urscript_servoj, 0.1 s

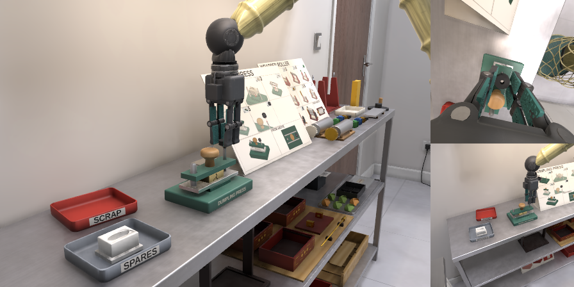R joints 157 18 23 114 149 55 148, 642 -152 134, 0 0 -100, -92 40 0, 27. Torso joints 481. Camera 420 768 373, 25 -93 -26, -97 -26 -1
servoj([2.7440, 0.3196, 0.4038, 1.9831, 2.6081, 0.9623, 2.5903])
rq_move(194)
set_torso([0.481])

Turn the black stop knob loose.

servoj([2.7339, 0.3418, 0.4225, 1.9828, 2.5793, 0.9750, 2.5182])
rq_move(255)
